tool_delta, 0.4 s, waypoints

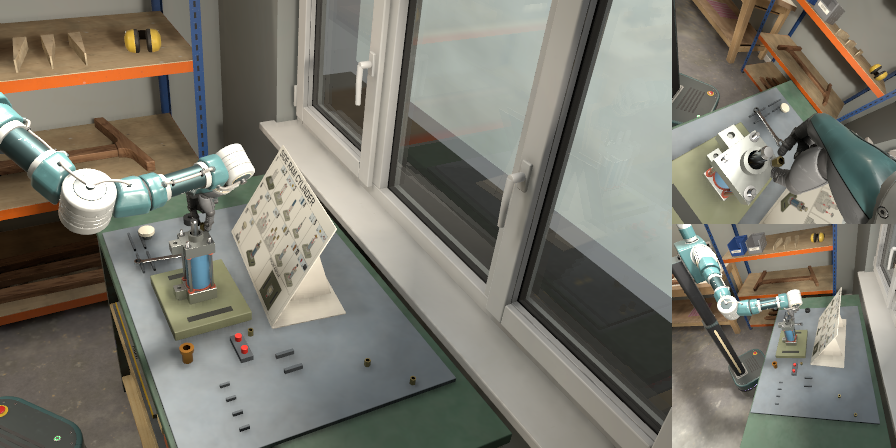R -265 914 1339, 0 100 0, -74 0 68, 9, tips 14 29 125, 17 61 125, 7 45 70, -10 41 63, -21 40 56. Base. Camera 1920, 3 56 83, 100 -6 0

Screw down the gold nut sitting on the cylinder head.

R500500501500500500491t492510500i509490499m500500500r500500499l500500500 B500500500
